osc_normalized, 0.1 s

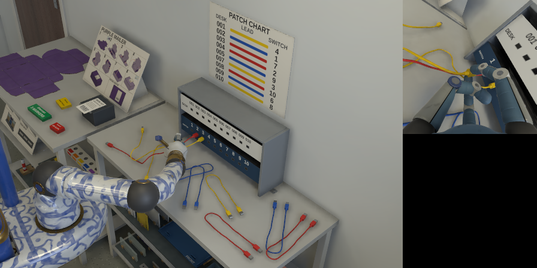R 588 131 102, 48 83 -27, 87 -43 24, 17, tips 0 27 100, 11 3 143, -11 3 143. Base. Camera -157 -1238 1291, 43 68 -59, 85 -53 0

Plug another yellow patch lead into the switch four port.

[0.091, -0.111, -0.010, 0.144, 0.014, -0.032, 0.96, 0.000, 0.000, 0.000, 0.000, 0.000, 0.000, 0.000, 0.000, 0.000, 0.000, 0.000, 0.000]
